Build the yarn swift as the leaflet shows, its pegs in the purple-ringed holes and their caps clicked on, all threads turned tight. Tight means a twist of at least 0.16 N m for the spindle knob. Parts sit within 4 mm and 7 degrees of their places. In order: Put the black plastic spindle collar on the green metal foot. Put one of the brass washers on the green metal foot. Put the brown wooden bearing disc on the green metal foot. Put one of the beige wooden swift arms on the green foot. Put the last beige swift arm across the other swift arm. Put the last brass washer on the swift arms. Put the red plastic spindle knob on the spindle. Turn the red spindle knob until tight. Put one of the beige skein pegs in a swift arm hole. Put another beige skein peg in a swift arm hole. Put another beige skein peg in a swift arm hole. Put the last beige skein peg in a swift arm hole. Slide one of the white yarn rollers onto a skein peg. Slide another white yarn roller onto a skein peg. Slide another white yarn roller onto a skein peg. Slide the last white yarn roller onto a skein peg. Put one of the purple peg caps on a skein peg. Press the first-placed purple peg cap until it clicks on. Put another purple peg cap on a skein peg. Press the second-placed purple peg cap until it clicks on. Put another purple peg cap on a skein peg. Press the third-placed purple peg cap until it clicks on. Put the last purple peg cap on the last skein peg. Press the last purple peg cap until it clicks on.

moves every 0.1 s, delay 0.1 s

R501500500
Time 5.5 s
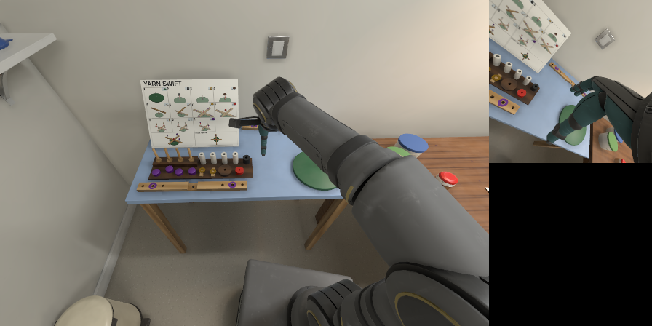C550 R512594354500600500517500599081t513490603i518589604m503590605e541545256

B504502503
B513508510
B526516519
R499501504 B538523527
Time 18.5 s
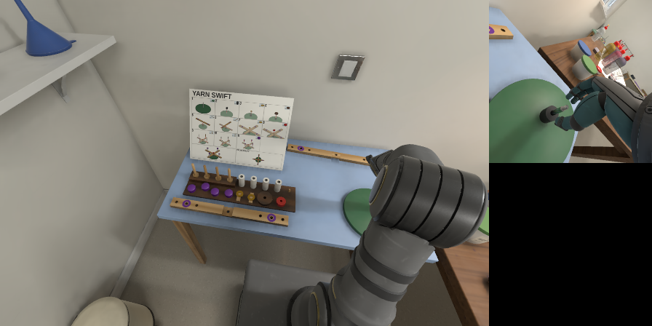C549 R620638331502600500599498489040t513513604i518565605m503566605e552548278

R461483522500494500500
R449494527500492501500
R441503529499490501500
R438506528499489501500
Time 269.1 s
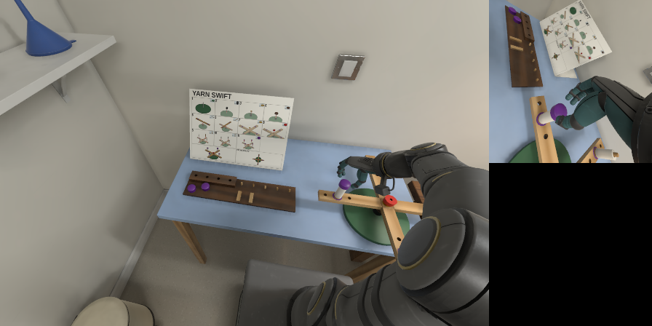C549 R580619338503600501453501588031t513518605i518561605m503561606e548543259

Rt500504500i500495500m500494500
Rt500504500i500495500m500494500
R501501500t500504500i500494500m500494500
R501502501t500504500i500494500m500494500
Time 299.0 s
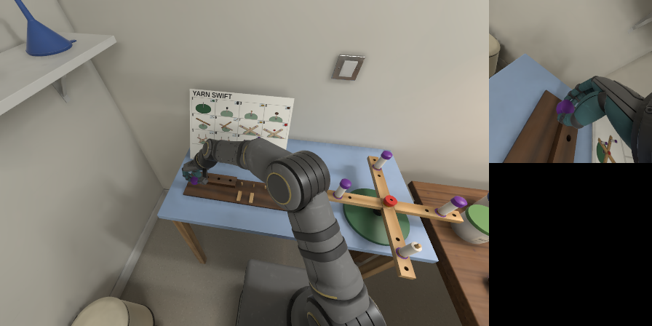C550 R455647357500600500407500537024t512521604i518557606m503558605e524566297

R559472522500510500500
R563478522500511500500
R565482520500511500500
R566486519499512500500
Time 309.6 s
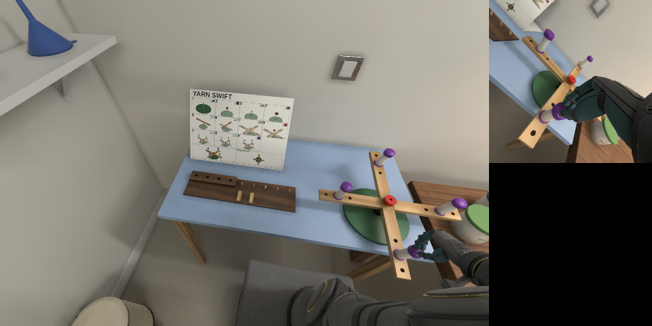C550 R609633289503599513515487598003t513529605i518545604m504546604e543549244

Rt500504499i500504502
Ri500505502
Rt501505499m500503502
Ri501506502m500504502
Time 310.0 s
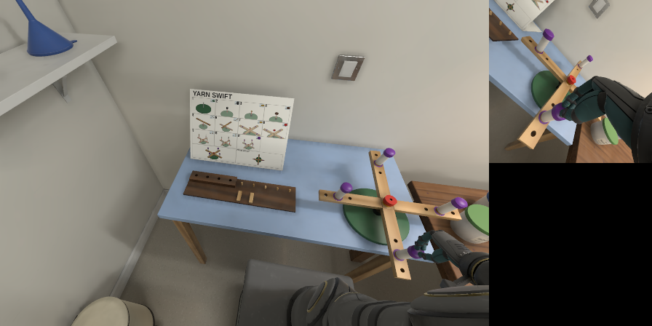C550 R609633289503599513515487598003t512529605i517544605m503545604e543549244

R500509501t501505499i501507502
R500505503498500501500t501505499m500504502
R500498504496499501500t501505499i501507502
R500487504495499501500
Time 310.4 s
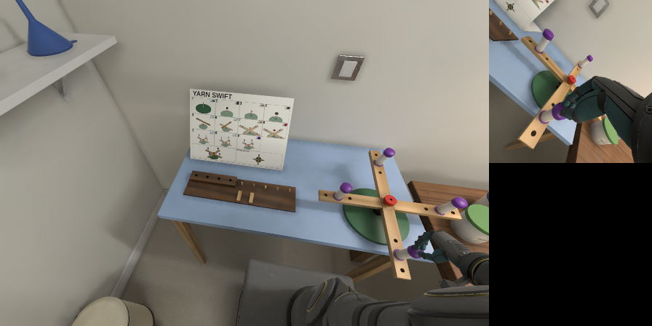C550 R609633289503599513515487598003t512531605i518546605m503547605e543549244

R500476505494500501500t501504499
R501470507493500502500t501500500
R501471510491500502500t500497501i499499500m500499500
R501480509492500502500i499496499m500498499
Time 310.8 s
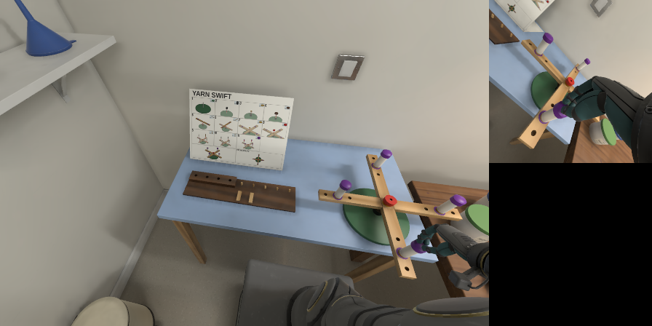C549 R612621290501600506516493598003t513535604i519552607m503550606e541544243

hold
R501497502i500497499
hold
hold
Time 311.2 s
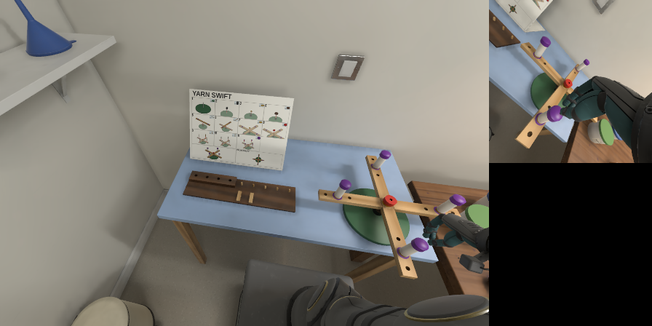C549 R612616292500600499517501599003t513532605i518548606m503548606e541544244

hold
R494500511t500497500i500502500m500502500
R487499523t500492500i500508500m500507500
R476497538500501500500t500487500i500513500m500513500
R469496548t500484500i500516500m500516500
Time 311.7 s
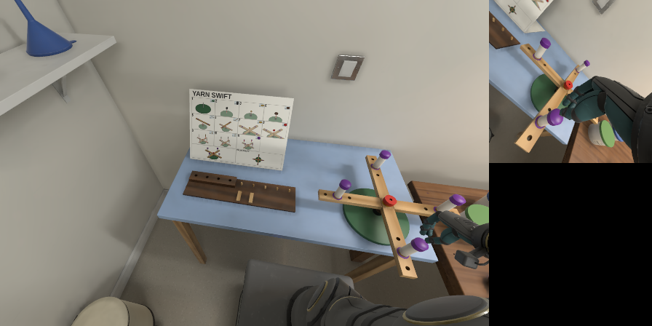C549 R610616296500600499517501599011t513528605i518551605m503552606e539544243

R461495552500502500500
R457495553
R453495550501502500500
R450494547501502500500
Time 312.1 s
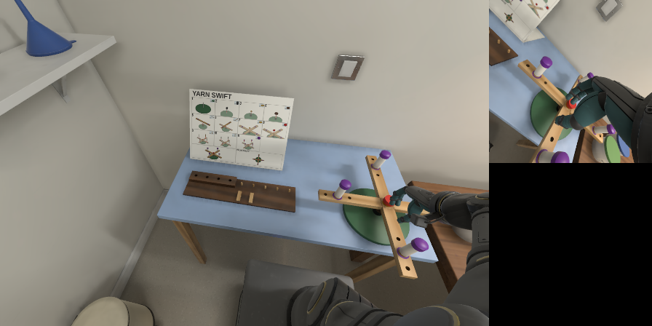C549 R597614314500600499519501598038t513514605i518565606m503565606e536545241

R446494542501502500500
R443494538501502500500
R440494533500502500500
R438494528500503501500
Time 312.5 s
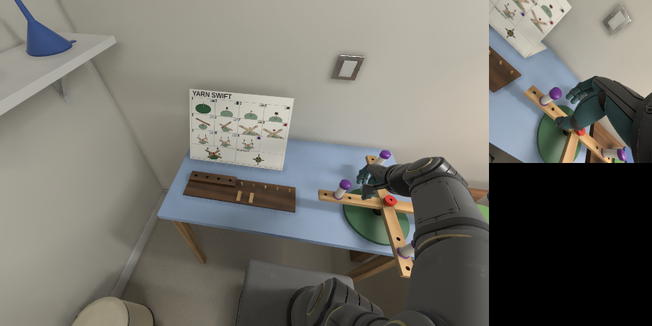C550 R581611324500600500520500598039t513514605i518565605m503566606e534544237

R436494522e479507495
R434494517501503501500e477508493
R433495511
R432495506500502500500e486508487
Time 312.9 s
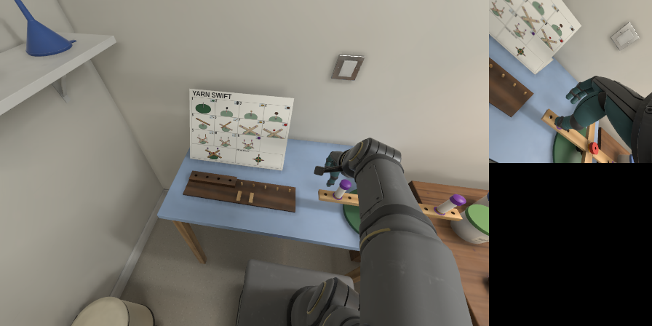C550 R556608333500600500523500597040t513513605i518565605m503566606e526547234

R433495501e493508485
R436495497500502501500e499506485
R444495494e500505487
R452496493e502502490
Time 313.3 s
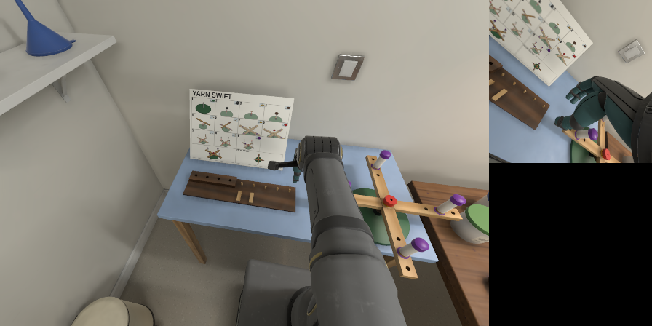C550 R535607333501600500525500597040t513513605i518565605m503566606e524549230

R464497494e504501494
R474498496e503500496
R484499497e502501498
R490499498
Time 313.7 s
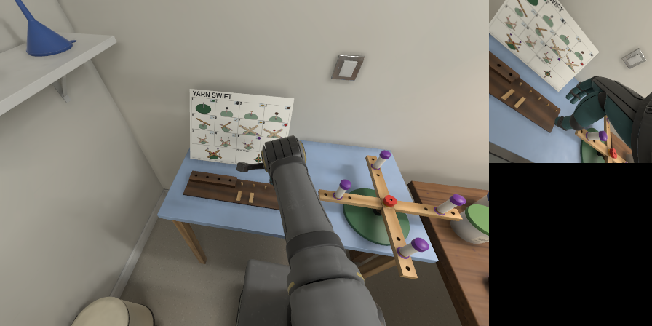C550 R520606331500600500526500597040t513513605i518565605m503566606e525550227

R495499499
hold
R500500501
hold
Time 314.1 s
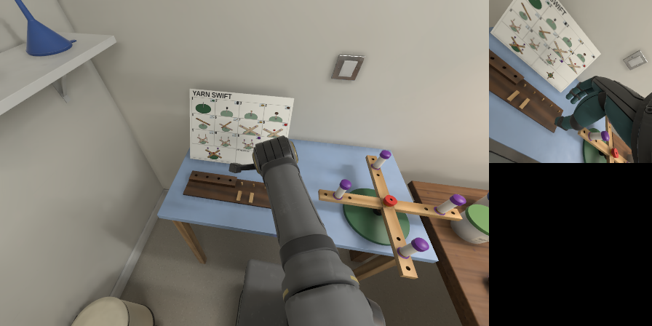C550 R518606330500600500526500597040t513513605i518565605m503566606e525550227

hold
hold
hold
hold
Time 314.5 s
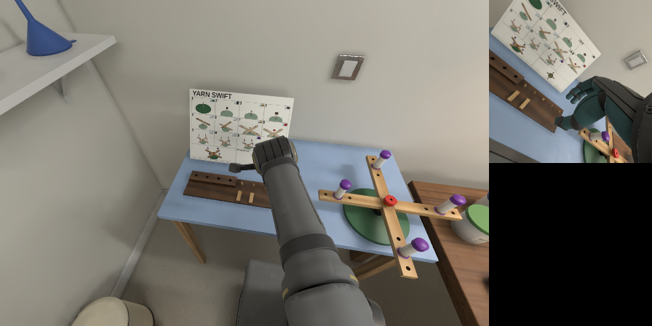C550 R518606330500600500526500597040t513513605i518565605m503566606e525550227

hold
hold
hold
hold
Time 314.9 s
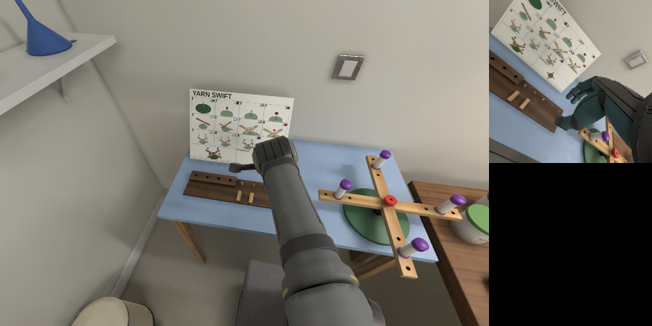C550 R518606330500600500526500597040t513513605i518565605m503566606e525550227

done
